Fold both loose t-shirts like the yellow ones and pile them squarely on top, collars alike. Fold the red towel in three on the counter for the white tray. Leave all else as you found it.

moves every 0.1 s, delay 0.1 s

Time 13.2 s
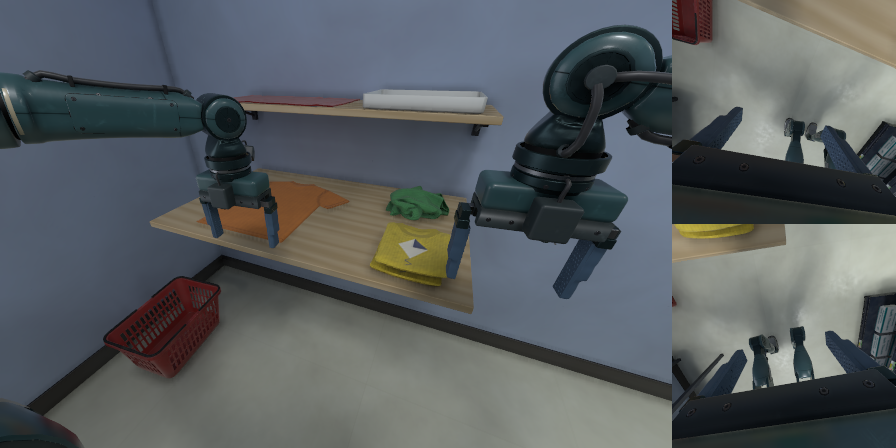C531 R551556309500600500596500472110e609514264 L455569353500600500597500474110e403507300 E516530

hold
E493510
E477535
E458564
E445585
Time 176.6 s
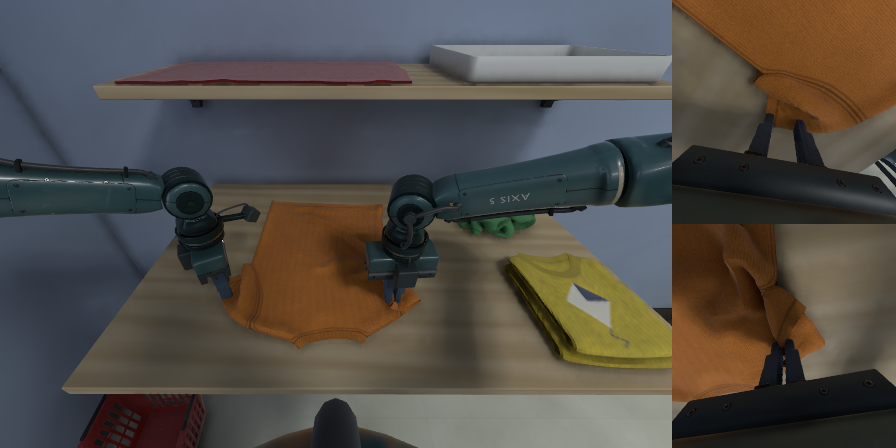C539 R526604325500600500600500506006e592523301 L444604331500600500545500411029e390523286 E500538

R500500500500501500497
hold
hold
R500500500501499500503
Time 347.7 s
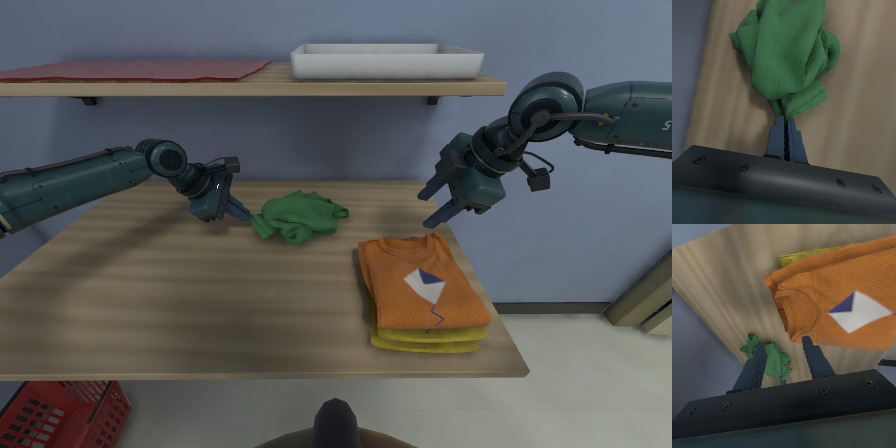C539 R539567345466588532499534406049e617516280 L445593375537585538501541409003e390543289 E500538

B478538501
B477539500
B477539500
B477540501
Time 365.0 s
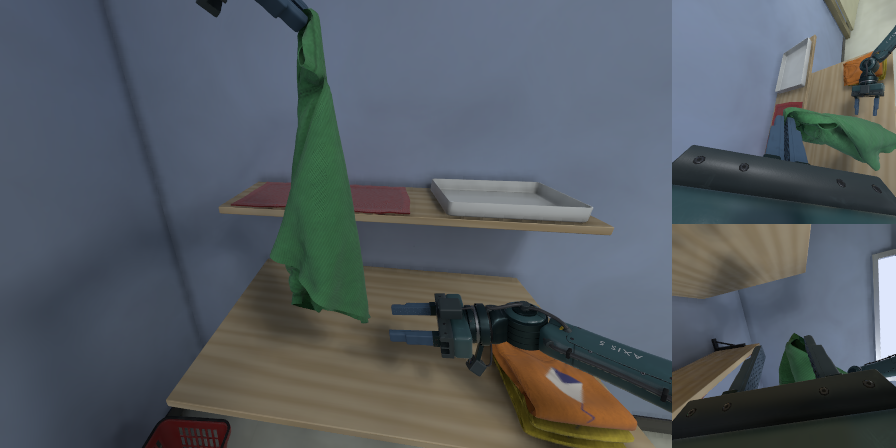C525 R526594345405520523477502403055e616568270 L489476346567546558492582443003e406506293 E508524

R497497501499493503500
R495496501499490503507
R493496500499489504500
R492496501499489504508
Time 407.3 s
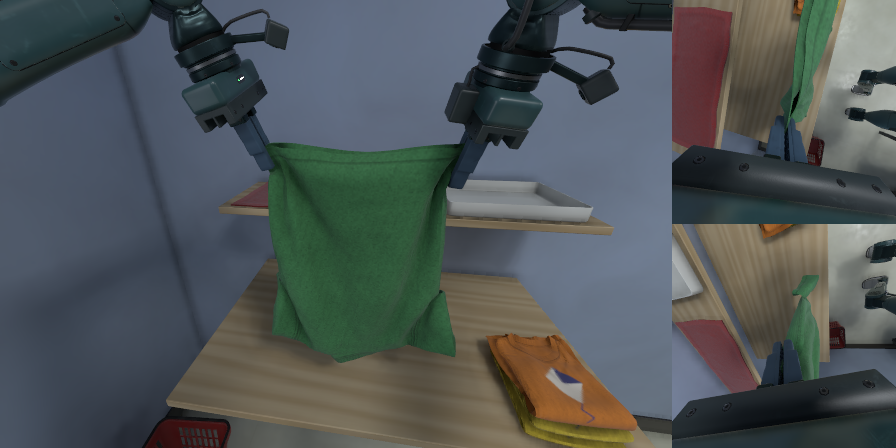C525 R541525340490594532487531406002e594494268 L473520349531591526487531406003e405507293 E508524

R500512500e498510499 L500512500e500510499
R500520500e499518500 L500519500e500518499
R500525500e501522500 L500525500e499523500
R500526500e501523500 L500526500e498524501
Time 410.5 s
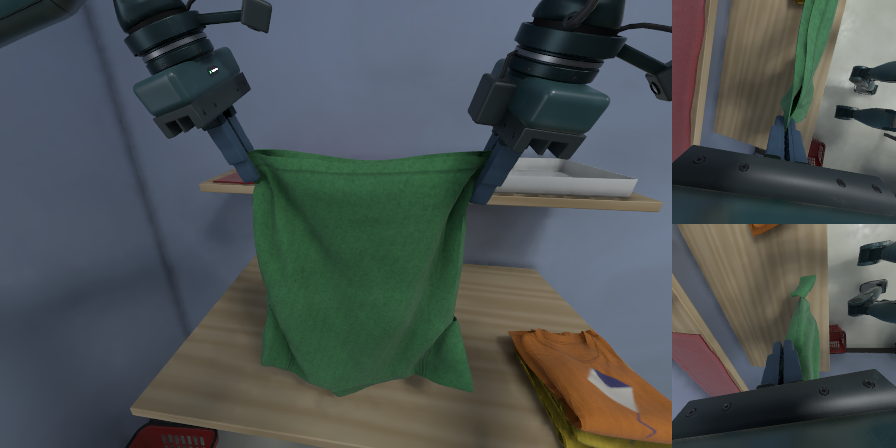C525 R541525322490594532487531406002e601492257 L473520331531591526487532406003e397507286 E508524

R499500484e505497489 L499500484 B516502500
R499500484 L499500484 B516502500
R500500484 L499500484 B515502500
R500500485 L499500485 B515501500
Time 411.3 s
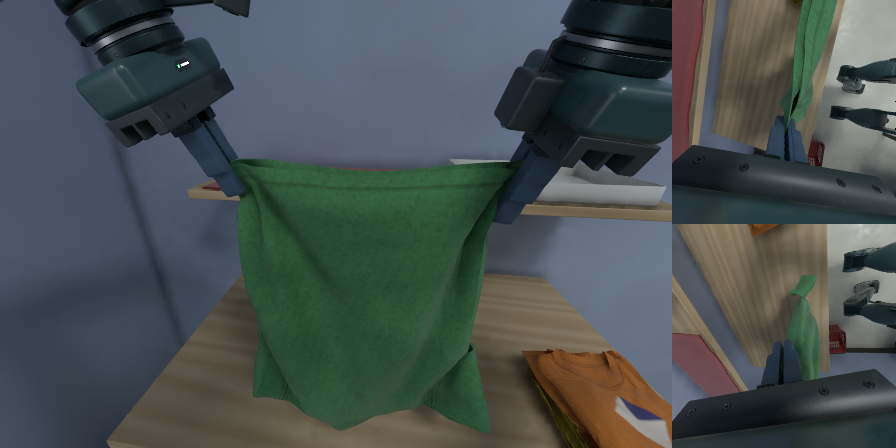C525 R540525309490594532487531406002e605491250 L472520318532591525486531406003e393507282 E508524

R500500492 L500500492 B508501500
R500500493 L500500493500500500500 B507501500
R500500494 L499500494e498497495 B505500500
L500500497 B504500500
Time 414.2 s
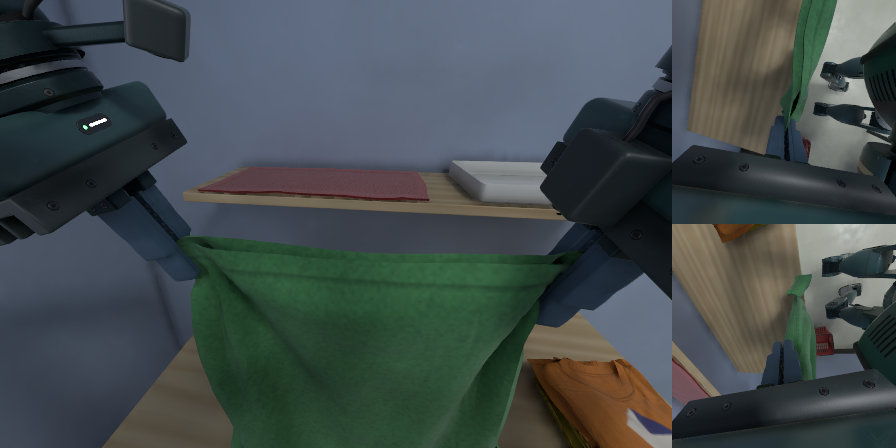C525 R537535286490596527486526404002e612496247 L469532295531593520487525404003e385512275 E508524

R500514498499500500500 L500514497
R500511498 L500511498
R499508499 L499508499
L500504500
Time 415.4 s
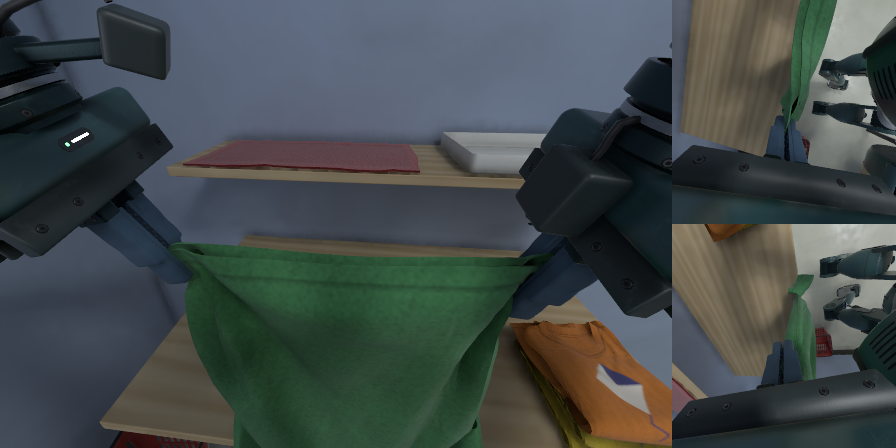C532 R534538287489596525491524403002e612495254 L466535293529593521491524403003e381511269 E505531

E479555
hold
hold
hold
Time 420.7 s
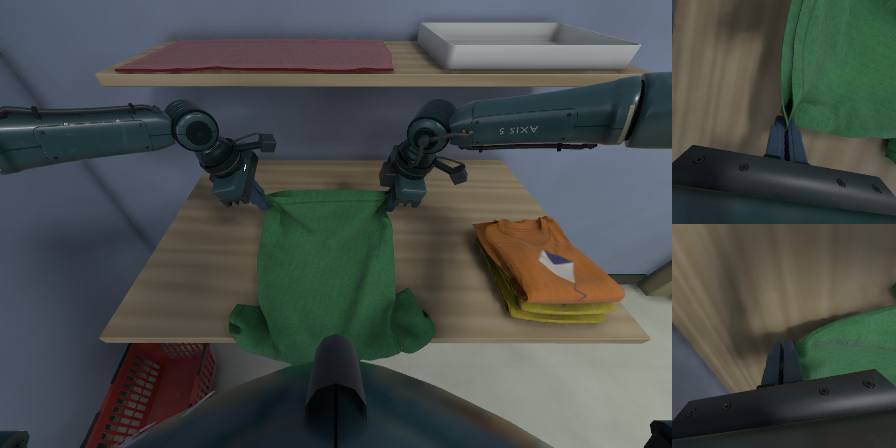C546 R528597359486596525500525403002e593520301 L460595359528593524500525403003e392529292 E500545

R500518518 L500519518
R500518518499500500500 L501518518499499500500
R500516516498499500500 L500517517
R500514514498499500500 L500514515498500500500
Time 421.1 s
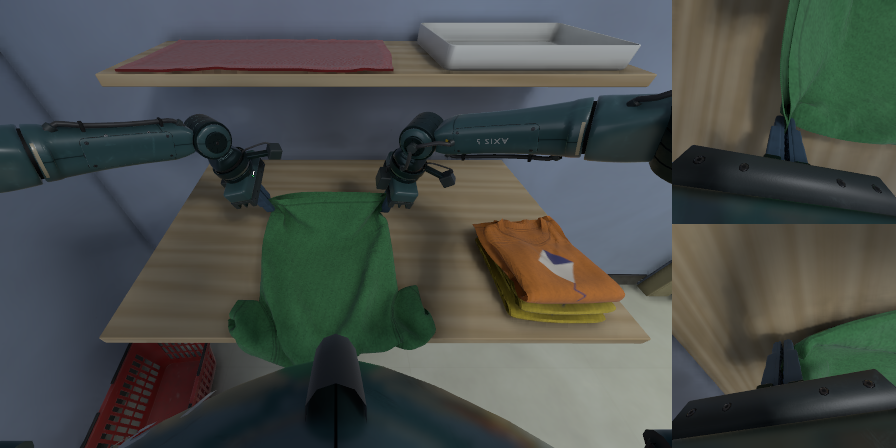C546 R528604367486596524500524403002e588526305 L460603366528593523500524403003e397534297 E500545

R500510510499500500500 L500511511
R500507507499500500500 L500508507
R500503504 L500504503500500500500
R500501501
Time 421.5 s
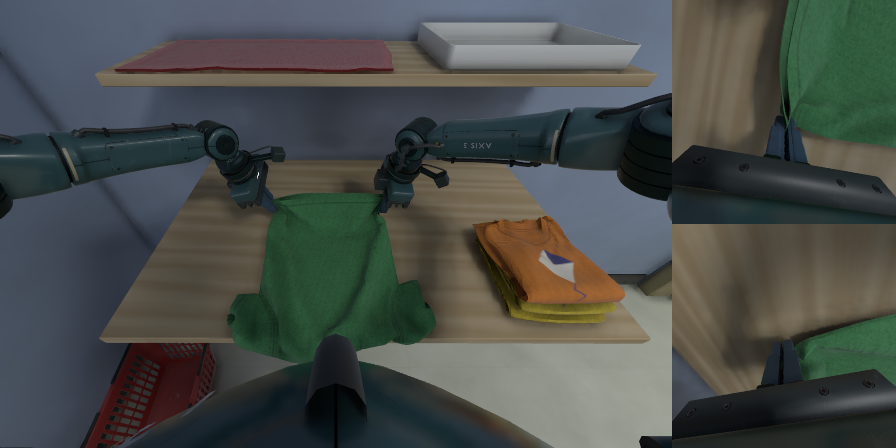C546 R528608371486597522501522403002e584531307 L460607370528594522500523403003e402537300 E500545

hold
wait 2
R500500501 L500500502
R500501502499501500500 L500501504499500500500
R500502503 L500503505
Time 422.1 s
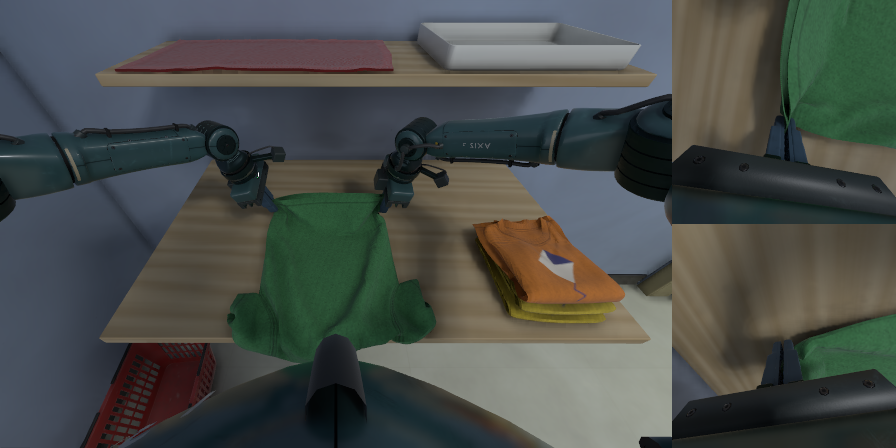C546 R528608371486597522500522403002e584531307 L460608371528594522500522403003e402538300 E500545

R501503503498500500500 L500504507498500500500
R501504504498500500500 L500505509498500500500
R500505505497500500500 L500506510497500500500
R500505506497500500500 L500507509497500500500
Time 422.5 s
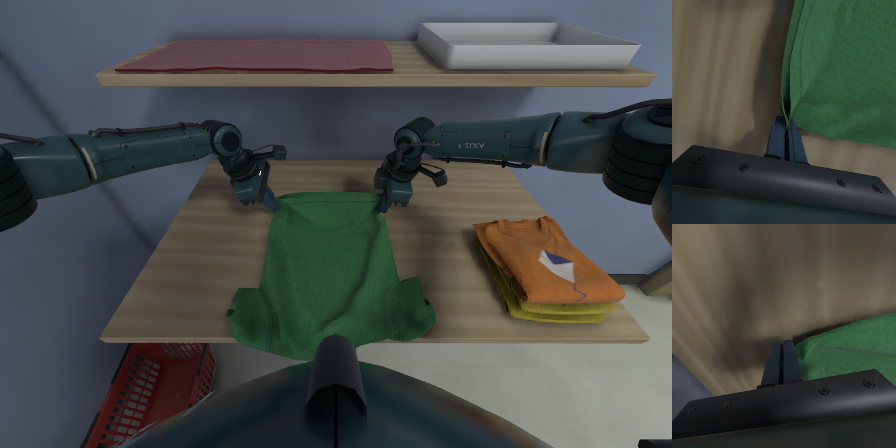C546 R528610373486597519500520402002e582533308 L460609374528594519500519402003e405540302 E500545

R501505506497500500500 L500506510497500500500
R500506506497500500500 L500506509497500501500
R500507505496500500500 L500506509496500501500
R500507504496500500500 L500507508496500500500
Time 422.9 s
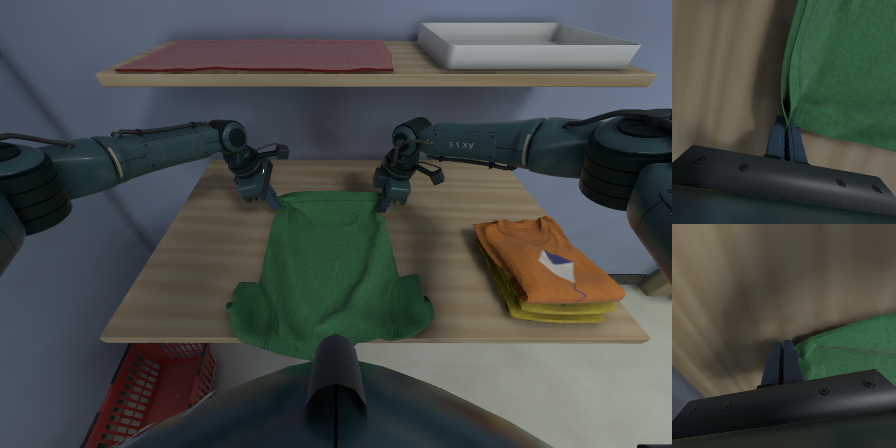C546 R528612376486598514500515401002e578536309 L460612378527595514500515401003e411543305 E500545

R501505504496500500500 L500506507496500500500
R500504503497500500500 L500504505497500500500
R500503502498500500500 L501502503498500500500
L500502501
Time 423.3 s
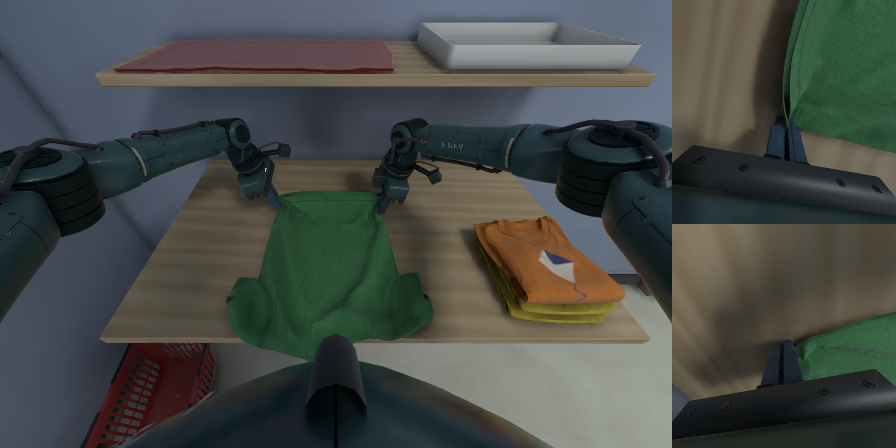C546 R528614377486599510500510400002e574539310 L460614381528596509500509400003e418545307 E500545

R500501500499500500500
hold
hold
R500500501500500500510 L500500501499500500510
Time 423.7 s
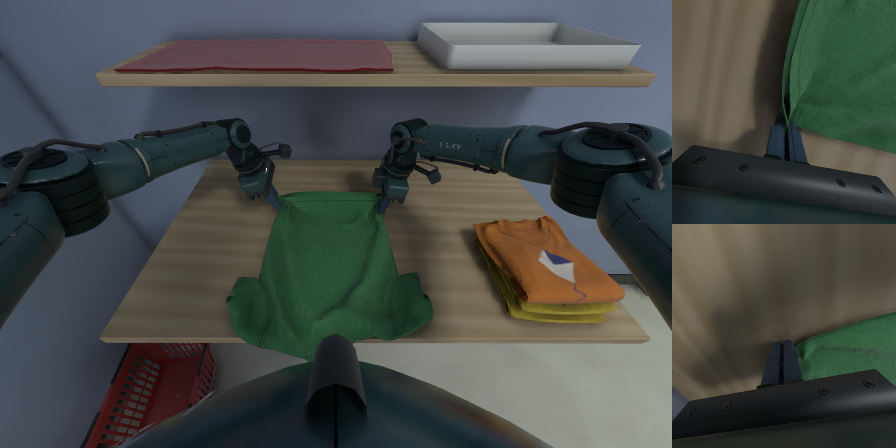C546 R528615377486599509500509400002e573540311 L460615381528596509500509400003e419546307 E500545

R500500501500500500507 L500500502500500500507
R500499502 L500500502
R500499503500500500508 L500500503500501500508
R499499504 L500499504
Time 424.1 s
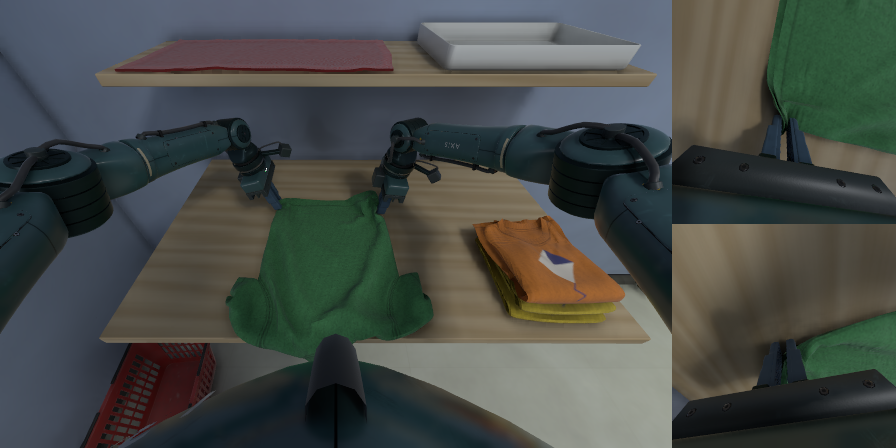C546 R528614378486599509500509400009e573540311 L460615382528596509500509400009e420546308 E500545

R499499504500500500512 L500499504500500500513
R500499505 L500499505
R500499505500500500513 L500500505500500500512
R500500506 L500500506
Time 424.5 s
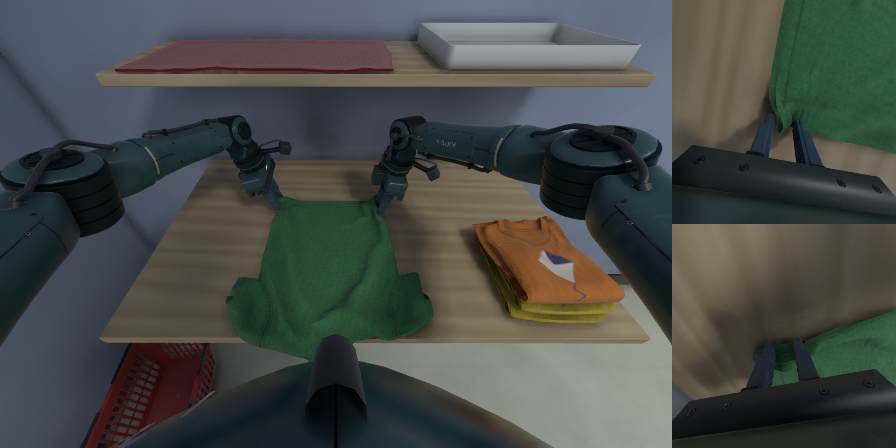C546 R528614380486599508500509400030e571541311 L460614384528596508500509400031e423547308 E500545

R500499507500500500513 L500499507500500500513
R500499507 L500499508
R500500508 L500500508500500501503
R500500508 L500500508
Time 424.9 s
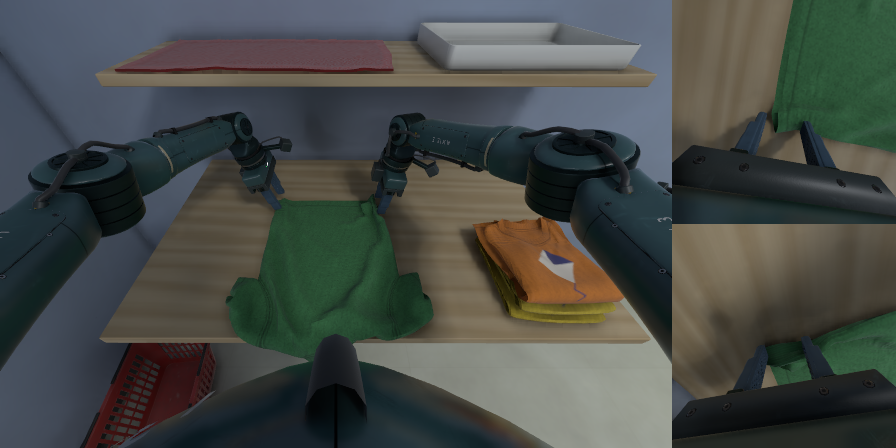C546 R528614383486599508500508400048e567542312 L460614386528596508500508400050e428548310 E500545

R500500508 L500500508
R500499509501500500500 L500500508501500500500
R500499509502500500497 L500499506e539504499
R500500508502500499496 L500499503501500500500e529502498
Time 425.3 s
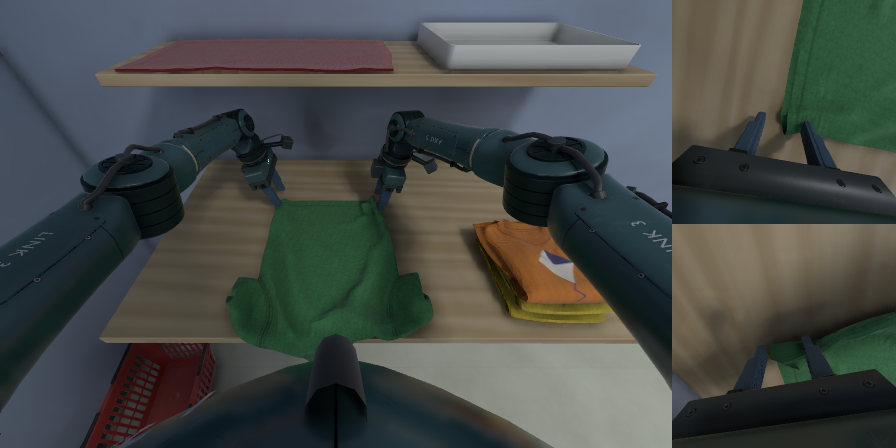C546 R528614386486599509500509400048e561544312 L460614390528596509500509400050e440549311 E500545

R501500507502500499500 L500502499500500500497e512501498
R500499504501500500503 Le501501499
hold
hold
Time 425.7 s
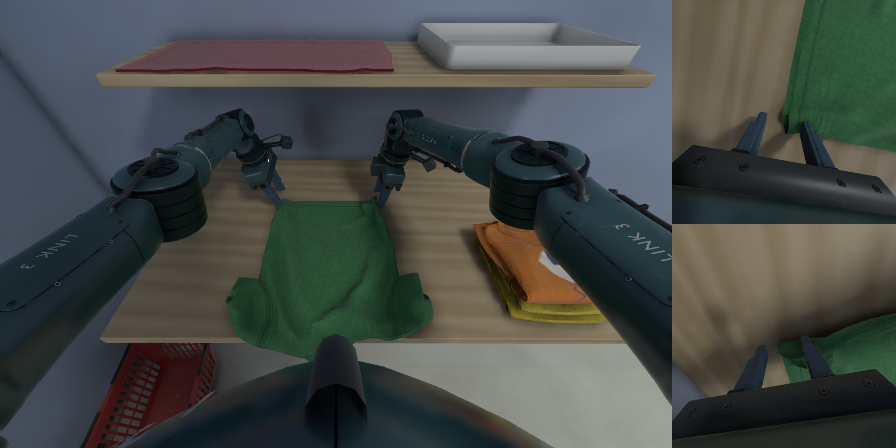C546 R528613389486598511500511401047e557546312 L460614390528596509499510400047e447550311 E500545

hold
R500500501
hold
hold
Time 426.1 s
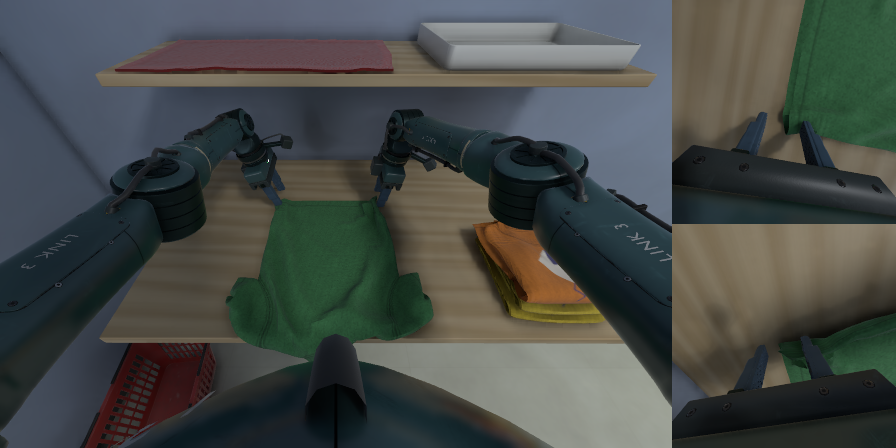C546 R528613389486598511500511401047e557546312 L460614390528596509500510400047e447550310 E500545

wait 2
B499500500
B498500500
B497501500
B496501500
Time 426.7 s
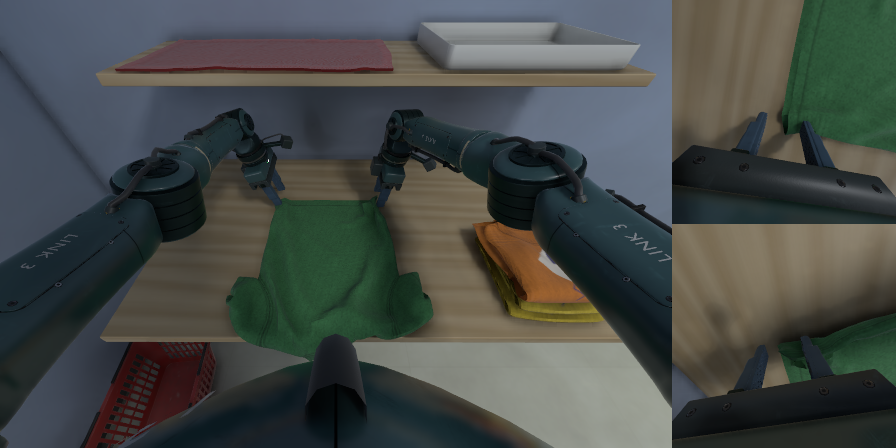C546 R528614389486598511500511401047e557546312 L460614390528596509500510400047e447550311 E500545

B494501500
B493502499
B493502499
B492502500
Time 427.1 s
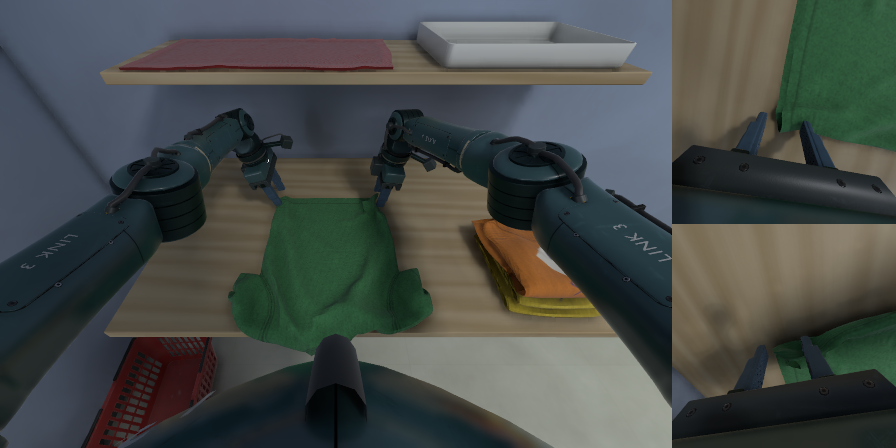C546 R528613389486598511500511401047e557546313 L460614390528596509500510400047e447550311 E500545

B492502500
B491502500
B490502499
B490502499
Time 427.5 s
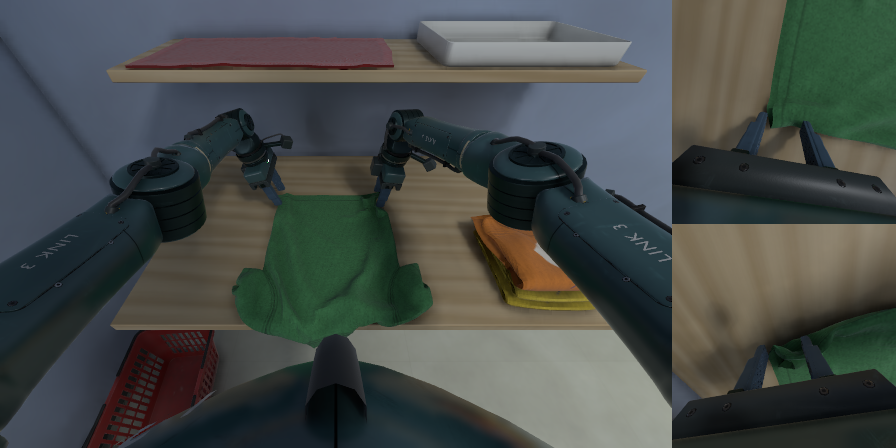C546 R528614389486598511500511401047e557546312 L460614390528596509500510400047e447550311 E500545

B490502499
B489502500
B489503500
B490503500
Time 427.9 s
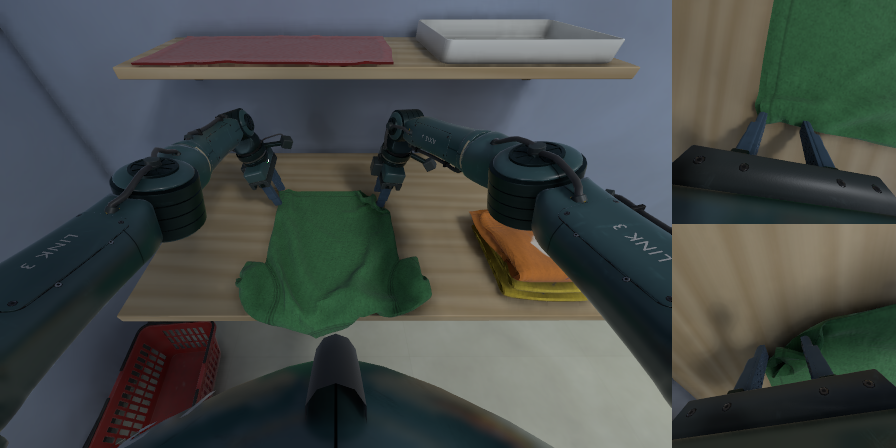C546 R528614389486598511500511401047e557546313 L460614390528596509500510400047e447550311 E500545

B490502499
B490502499
B490502499
B491502500
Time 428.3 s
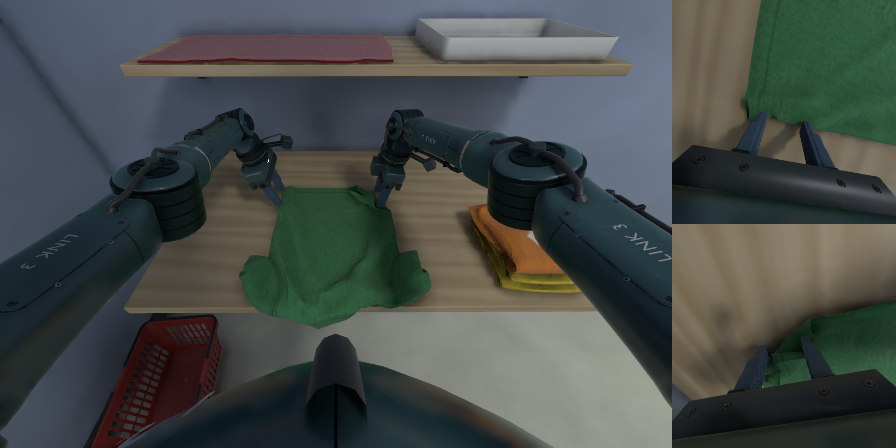C546 R528614389486598511500511401047e557546313 L460614390528596509500510400047e447550311 E500545

L500500500 B492502500
B493502500
B493502500
B494501500
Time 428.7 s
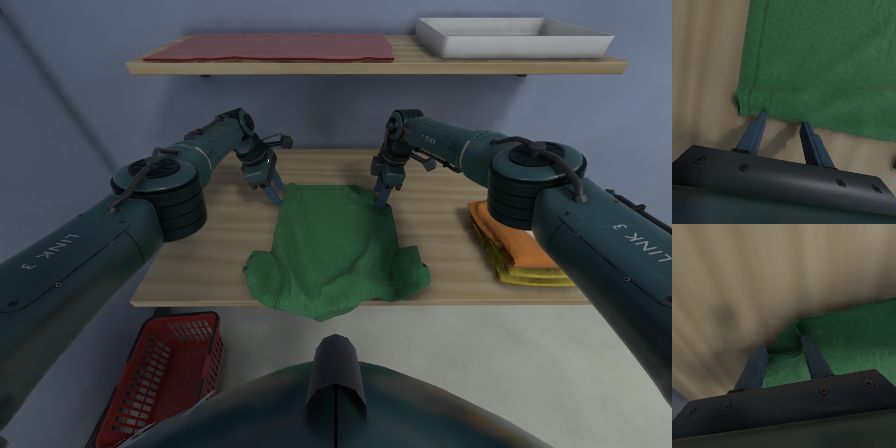C546 R528613389486598511500511401047e557546312 L460614390528596509500510400047e447550311 E500545

B495501499
B497501499
B498501500
B498500500
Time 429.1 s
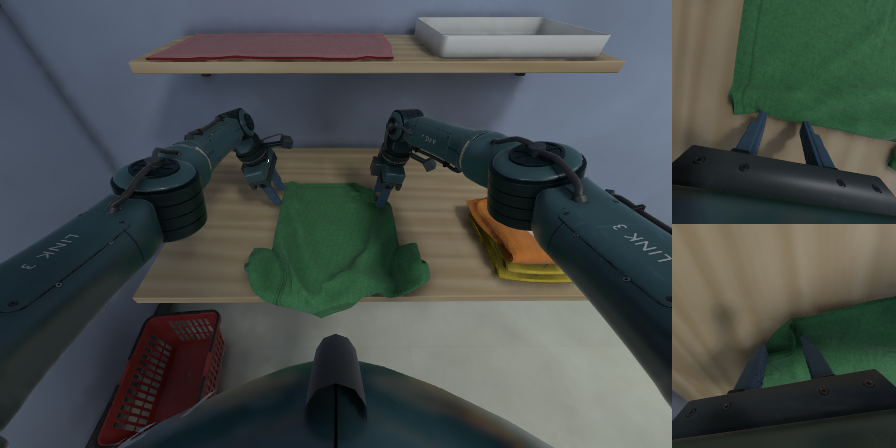C546 R528613389486598511500511401047e557546312 L460614390528596509500510400047e447550311 E500545

B497500500
B491502500
B484504500
B482504499
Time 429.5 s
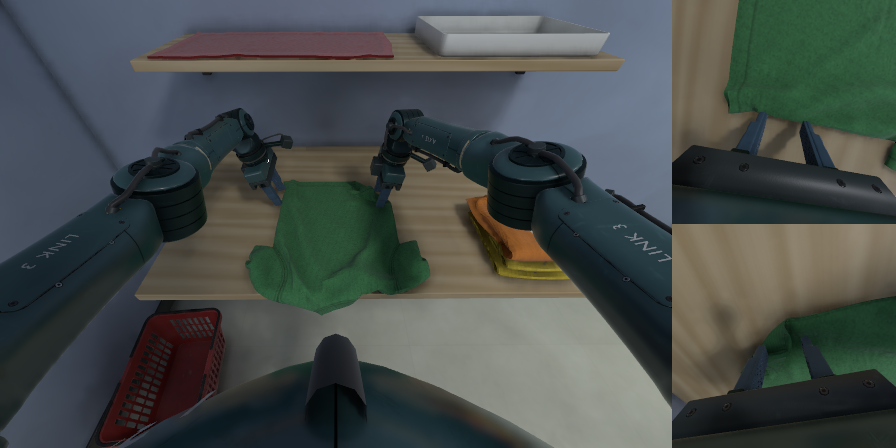C546 R528614389486598511500511401047e557546312 L460614390528596509500509400047e447550311 E500545

hold
hold
hold
hold
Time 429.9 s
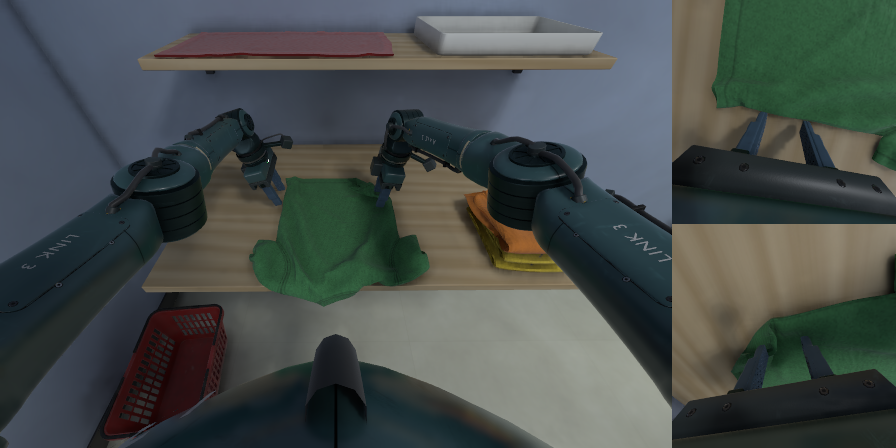C546 R528614389486598511500511401047e557546312 L460614390528596509500510400047e447550310 E500545

hold
hold
R500500500 L500500501
R500496500 L499496503501500501500e475493500
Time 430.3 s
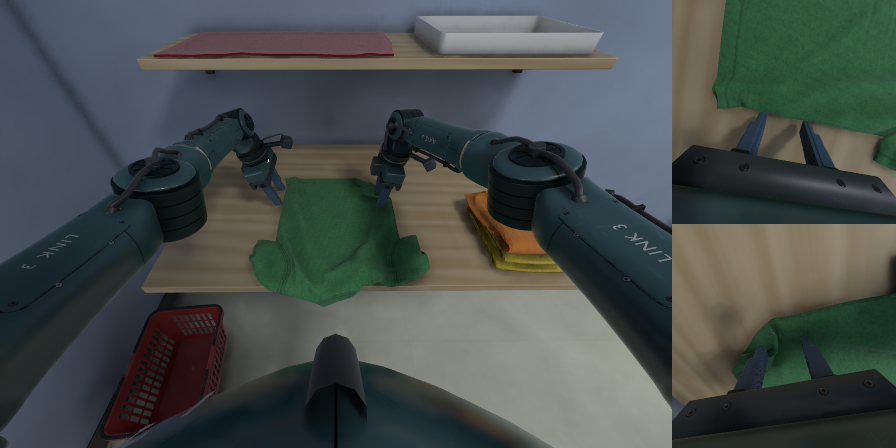C546 R528614389486598511500511401047e557546312 L460614390528596509500510400047e447550310 E500545

R501492500501500500500 L499493500502500501500e453489501
R501488500502500500497 L499490494503500501497
R502484499503500500500 L500483493505501501497
R503481498503499500500 L499481490505501502500
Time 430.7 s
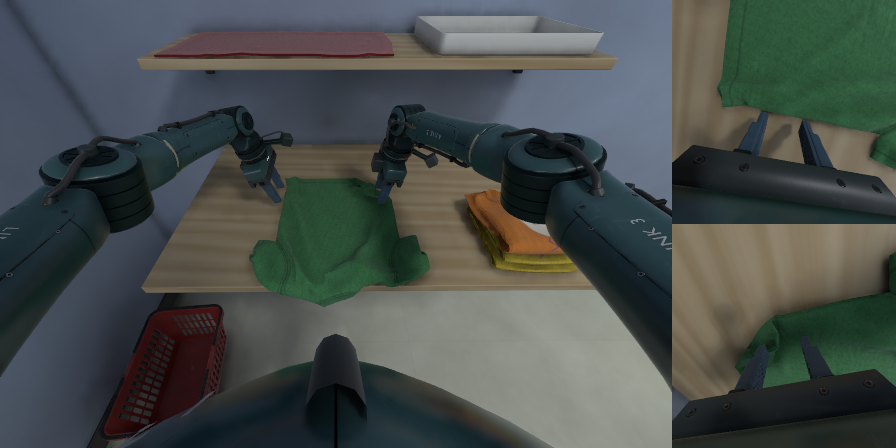C546 R528610389486598513500513401044e560543312 L460611389526596513499513401044e431547310 E500545

R504483496502498500500 L498484487504502502500
R505487493501497500500 L497487485503504503500
R507490489501497499500 L497489483502505503500
R509491483500496499496 L496490479501506503497
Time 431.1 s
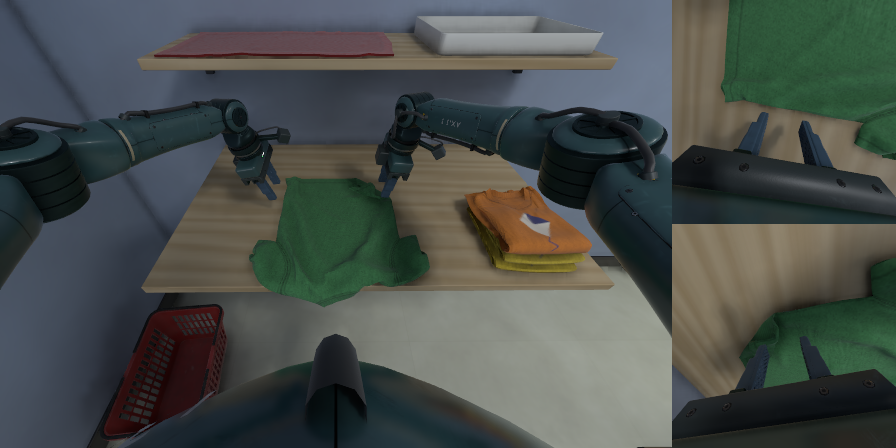C546 R530603386486598515503516401044e569537311 L459604384522596518495519402044e417540307 E500545

R509492478500495499500 L495492476500506504500e479486490
R510493475500494498500 L494493475500507504500e481486491
R510494472500493498500 L494494474500507503500
R509494469500493498500 L494494472500508503497
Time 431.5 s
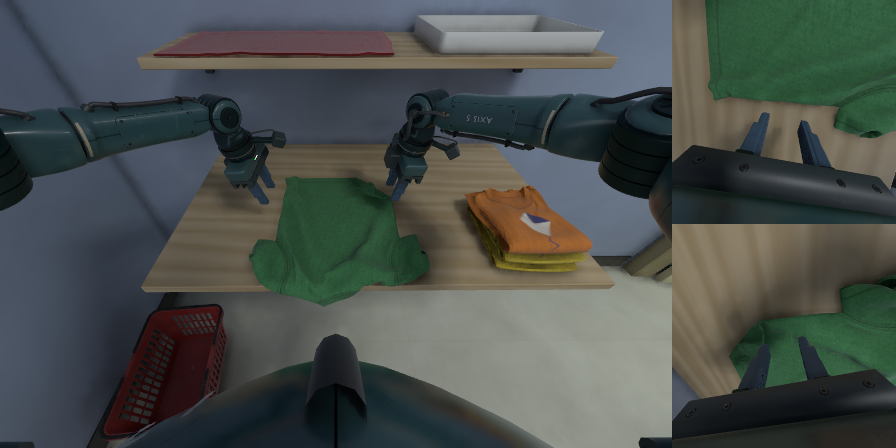C546 R534600377487598515511517402040e581531308 L456600374519597517484520403041e407534303 E500545

R508496468500493498500 L495495472500508503500
R508497468500493498496 L496496472500508504500
R506498469500493498500 L496498472500507504500
R503499471499494498496 L498499473499507503500e489491491
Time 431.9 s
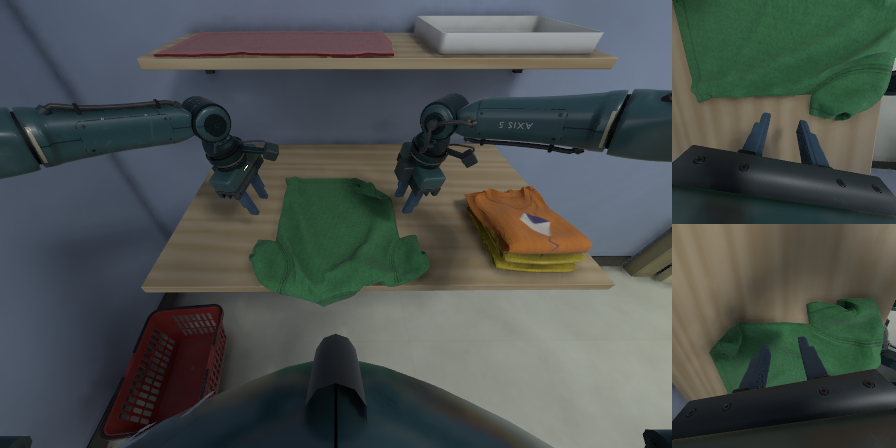C546 R538598363489598515522517404036e593526303 L454598362515598515473519406038e399531298 E500545

R501500473499494498500e512491491 L499500474499507503500e491493492
R501502473499494498500 L500501475498507504497e492495493
R501503474498494497500 L501503475498507504500
R500505474497494497500 L502505474497507504497
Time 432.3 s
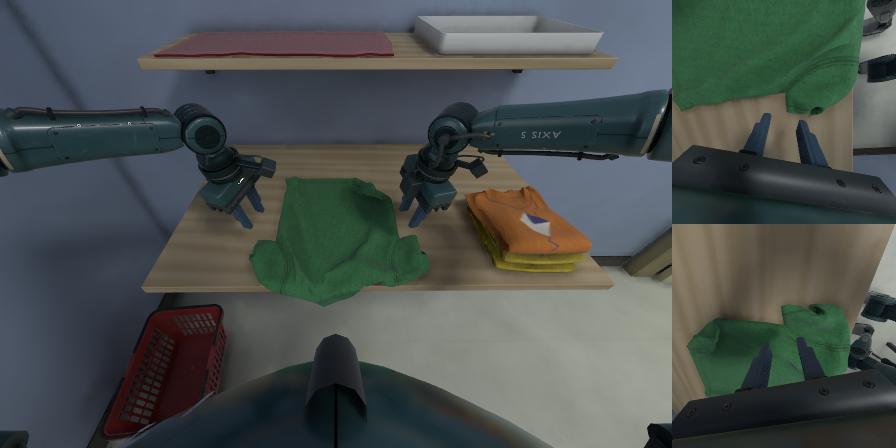C546 R539599351490599513531515406035e599523299 L454598351512599512462516409035e394528294 E500545

R500506475496494497497 L502507474497507504500
R500508474496494496500 L503509475496507505500
R500510473496493496500 L504510475496507505500
R500511474495494496500 L505511475495507505500
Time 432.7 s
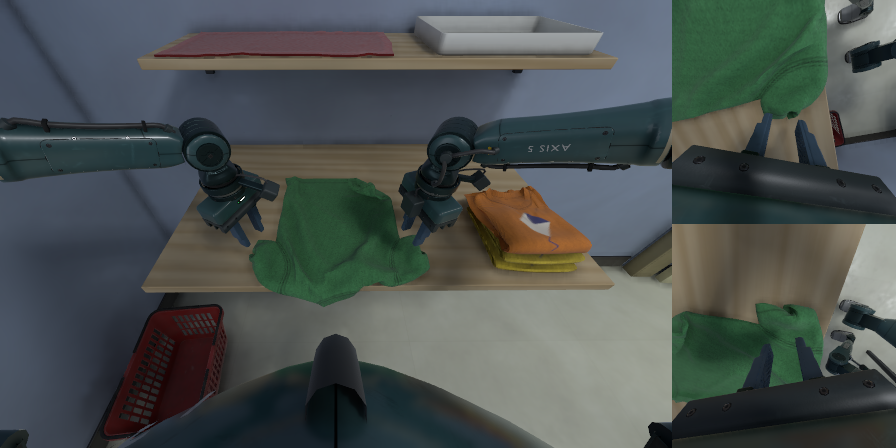C546 R539601340495600507540509409032e601523297 L455602340506600507452509413033e393528293 E500545

R500510477495495497500 L504510478496506504500e504499503
R499508482496496497500 L504509483497505503500e504498503
R500507487497497498500 L503506487497504502500
R500504492498498499500 L502504492
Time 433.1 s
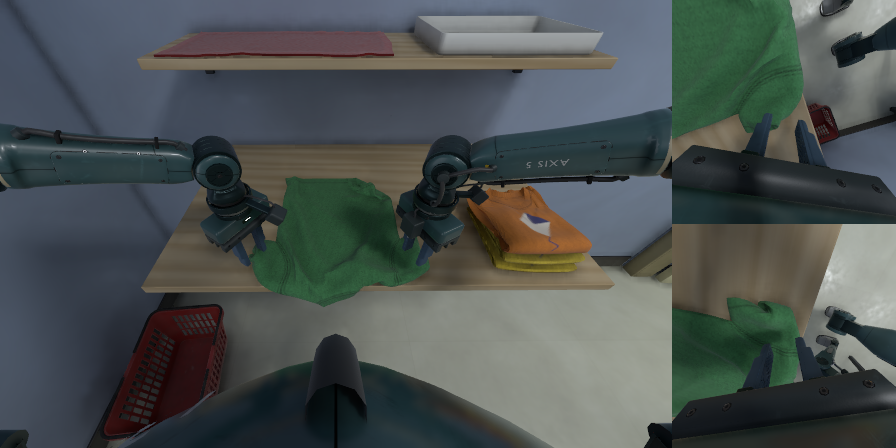C546 R539605331499600501547501412032e601524297 L457606332501600501444502417033e395528294 E500545

R500502497 L500502497499501501500
hold
L500500500
hold
R500500500500499500500
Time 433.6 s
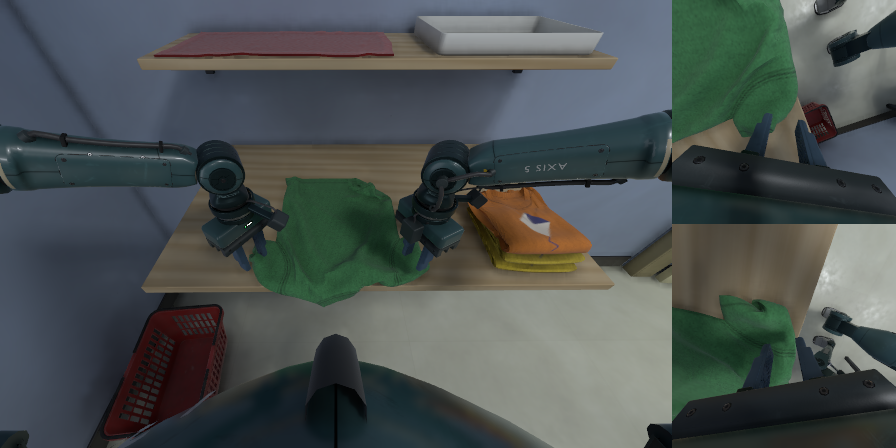C546 R539606330500600500548500412032e601524297 L457606330500600500443500418033e395528294 E500545

R501500501500496500500 L500500501500501500500
R502500501500493500500 L500500501500503500497
R502500501500491500500 L500500501500504500500
R503500502500489500500 L500500502500505500500
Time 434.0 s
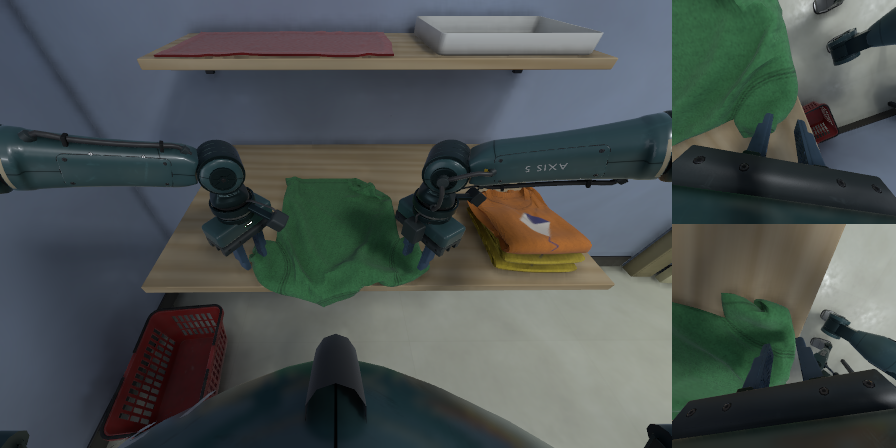C546 R540606330500600500554500416032e601524297 L457606330500600500441500419030e395528295 E500545

R504501503500486500500 L499501503500507500500
R504502503500485500497 L499501503500507500500
R504502503500485499500e500499500 L499502503500507500500
R504501504500484499500e501497499 L500502503500508500500
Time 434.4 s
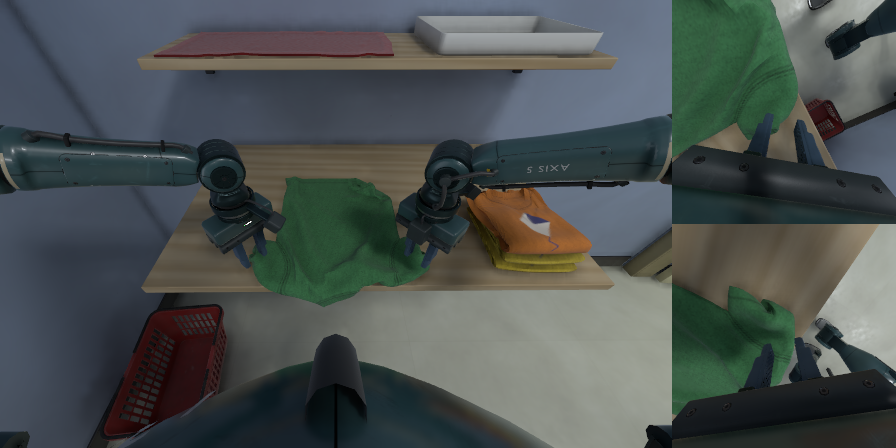C546 R541607331500600500570500428029e602525297 L457607331500600500434500425030e395529295 E500545

R504501504500484500500 L499502503501508500500
R505503504500485500500 L499502503501508500500
R506503504500485500500 L499502503500508500500
R505503504500485500500 L499503504500508500500
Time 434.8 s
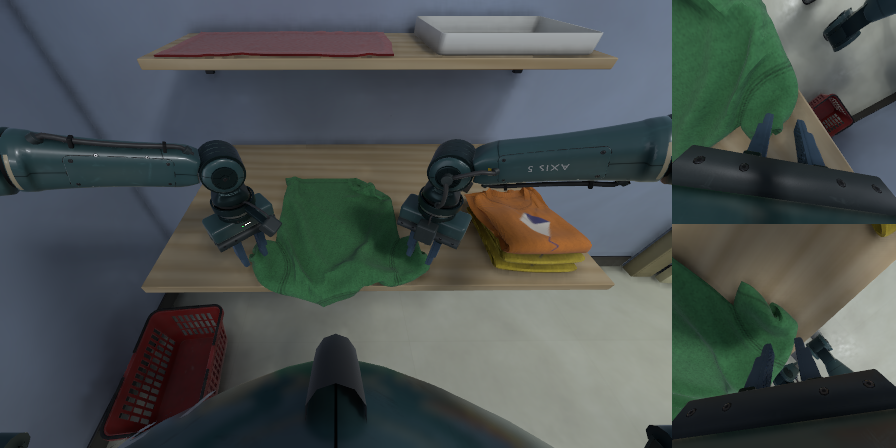C546 R543608333500600500584500446029e602525297 L457608333500600500425500434030e396530295 E500545

R505503504500485500500 L499503504500508500500
R505504504500485500500 L499504504500508500497
R506505505500484500500 L498505504500508500500
R505506505500485500500 L498506504500508500500
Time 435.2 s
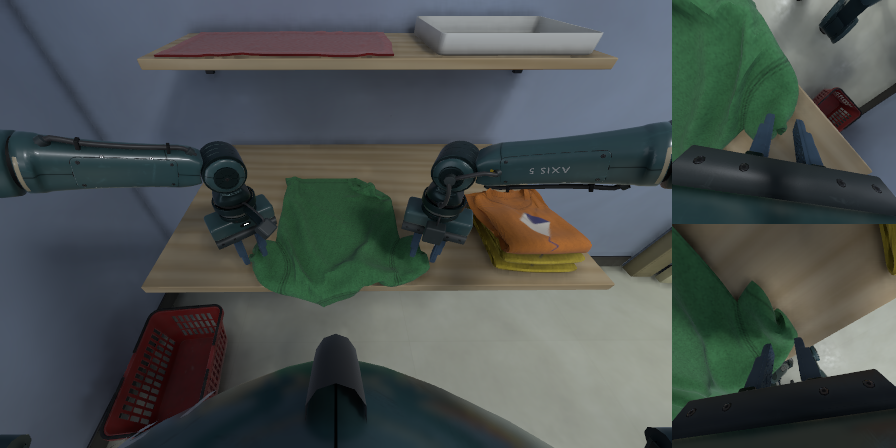C546 R545609335500600500594500467029e603527296 L456609334500600500418500443027e396531296 E500545

R505506505500487500500 L498506504500508500500
R504506504500490500500 L499506503500506500500
R504505503500493500500 L499504502500504500500
R502503502500495500500 L499503501500503500500
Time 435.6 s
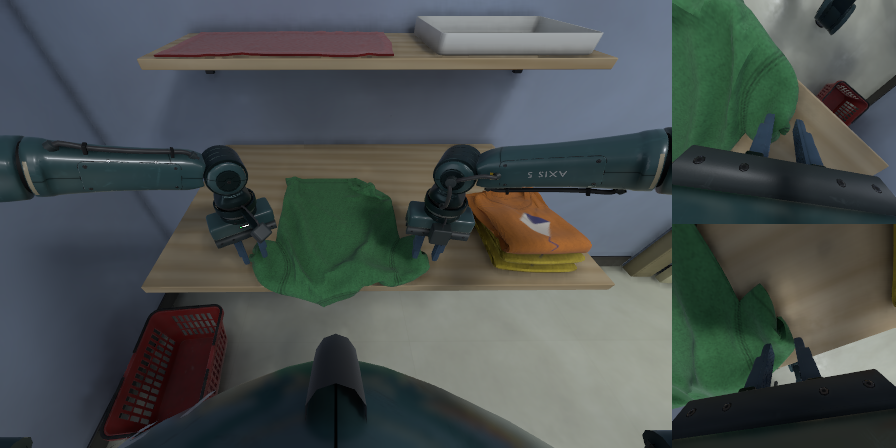C546 R547612337500600500599500484029e604529296 L455612336500600500412500452027e396532296 E500545

hold
hold
hold
R500501500 L500500500
R500502500 L500502500
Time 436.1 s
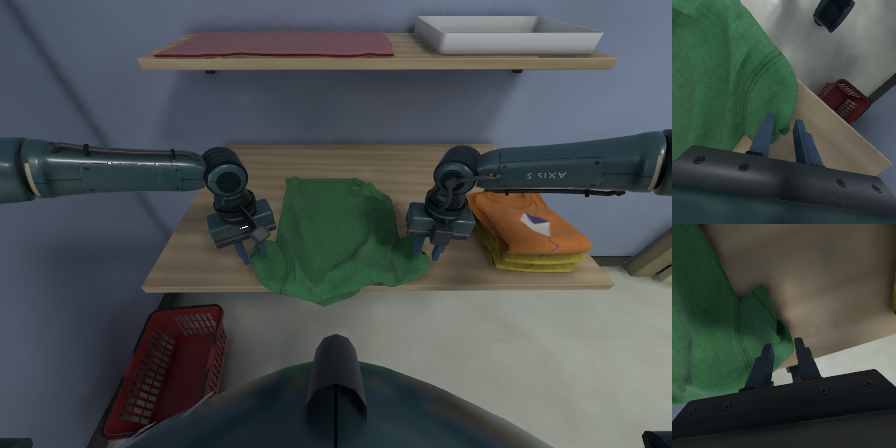C546 R547612337500600500599500487029e604529296 L455612336500600500411500454027e396533296 E500545

R500503500 L501503501
R499504500 L501504501
R499505500 L501505501e503499502
R499506500 L501506500
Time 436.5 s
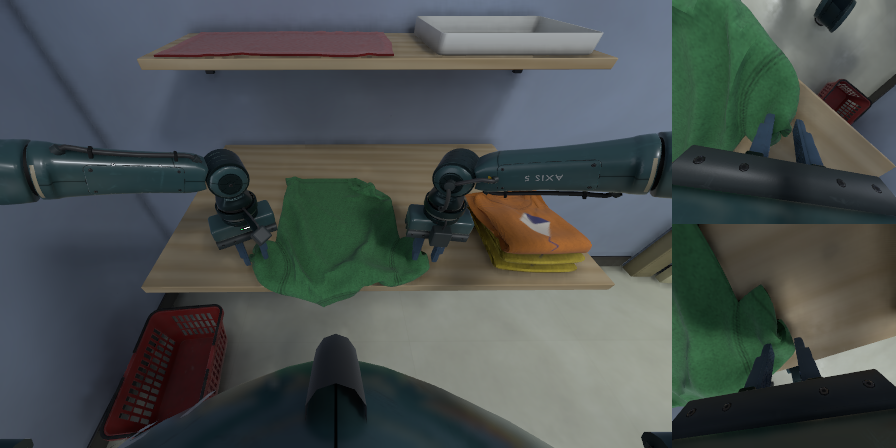C546 R547614337500600500599500487029e603530297 L455614336500600500411500454027e397533296 E500545

R500506500 L501506500
R500505500501500499500 L501505501
R500503500 L500503501
R499502500500500500500 L500502500
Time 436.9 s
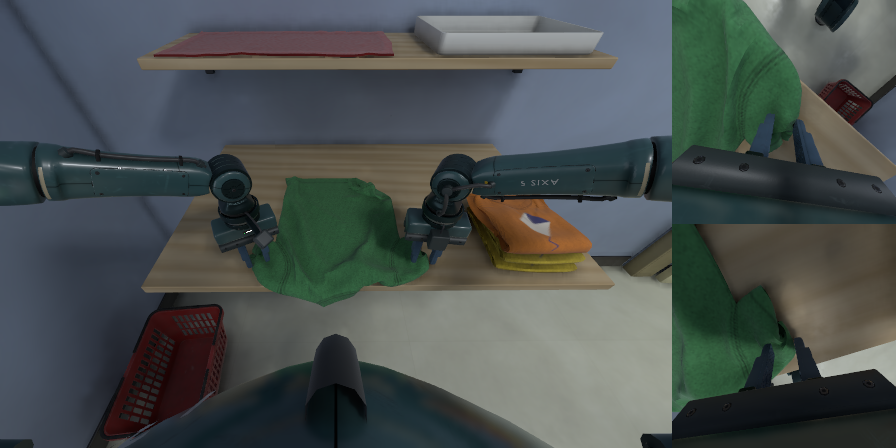C546 R547616337501600501599499487029e603531297 L456616337500600500411500454027e398534297 E500545

R500502500500500500497
R500501500500500500500 L500501500
hold
hold
hold
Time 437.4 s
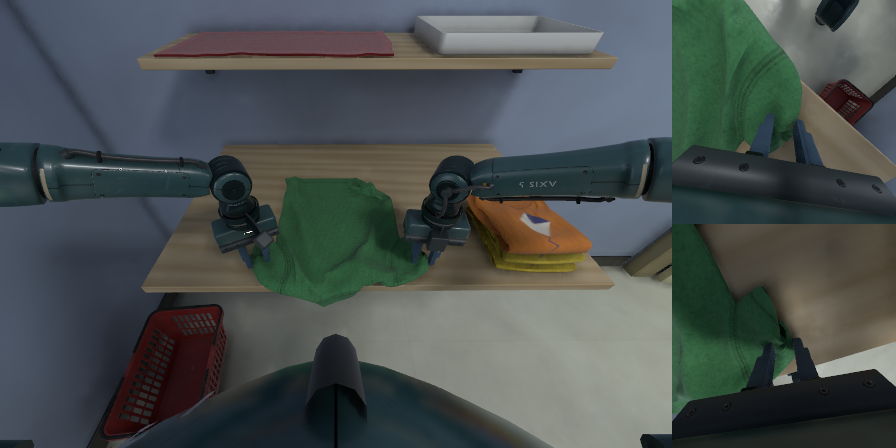C546 R547616337501600500599500487026e603531297 L456616337500600500411500454027e398534297 E500545

hold
R500500500500500500503 L500501500
R500502500 L500502500
R500503500 L500503500
R500504500 L500503500
R500503500 L500504500
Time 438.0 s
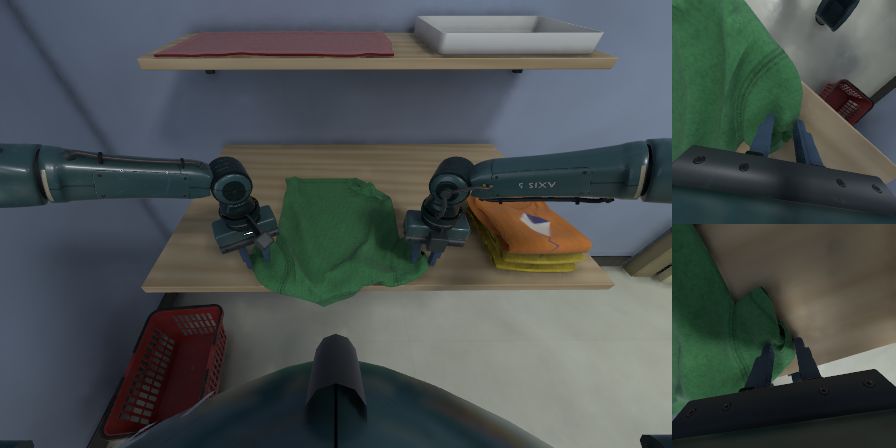C546 R547617337501600500599500487029e603531297 L456617337500600500411500454027e398534297 E500545

R500503500 L500504500
R500503500 L500503500
R500504500 L500503500
R500504500 L500504500
